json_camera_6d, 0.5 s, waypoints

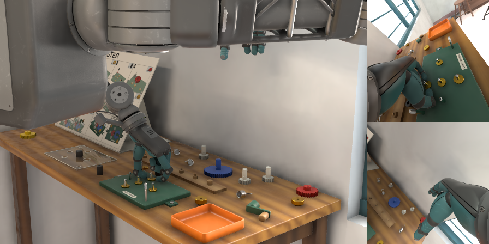R 118 -154 1197, 1 97 25, 56 -21 80, 96, tips 15 -12 123, 21 106 124, 4 106 125, -13 107 122. L -76 146 1344, 0 97 24, -86 -12 50, 16, tips 17 -25 107, 17 -68 108, 7 -43 68, -10 -41 60. Base. Camera 1278, -1 -97 -24
{"right": {"position": [0.118, -0.154, 1.197], "rotation": [-0.830, -0.132, 0.541, 0.557, -0.207, 0.804], "gripper": 0.096, "thumb": [0.015, -0.012, 0.123], "index": [0.021, 0.106, 0.124], "middle": [0.004, 0.106, 0.125], "ring": [-0.013, 0.107, 0.122]}, "left": {"position": [-0.076, 0.146, 1.344], "rotation": [-0.512, 0.209, -0.833, -0.859, -0.123, 0.497], "gripper": 0.016, "thumb": [0.017, -0.025, 0.107], "index": [0.017, -0.068, 0.108], "middle": [0.007, -0.043, 0.068], "ring": [-0.010, -0.041, 0.060]}, "base": [0.000, 0.000, 0.000]}

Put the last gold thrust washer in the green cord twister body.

{"right": {"position": [0.118, -0.154, 1.197], "rotation": [-0.830, -0.132, 0.541, 0.557, -0.207, 0.804], "gripper": 0.096, "thumb": [0.015, -0.012, 0.123], "index": [0.021, 0.106, 0.124], "middle": [0.004, 0.106, 0.125], "ring": [-0.013, 0.107, 0.122]}, "left": {"position": [-0.090, 0.109, 1.346], "rotation": [-0.535, 0.205, -0.820, -0.845, -0.129, 0.519], "gripper": 0.017, "thumb": [0.017, -0.025, 0.107], "index": [0.017, -0.070, 0.108], "middle": [0.006, -0.043, 0.074], "ring": [-0.010, -0.040, 0.065]}, "base": [0.000, 0.000, 0.000]}
